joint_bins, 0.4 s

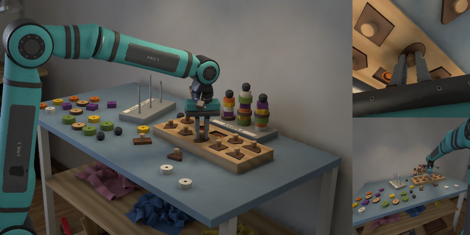R joints -6 5 103 0 71 -71, 690 70 874, 0 0 -100, -98 21 0, 17. Camera 119 -1397 1512, 29 89 -34, 95 -31 1

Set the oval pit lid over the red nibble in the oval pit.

128 128 128 128 128 128 79
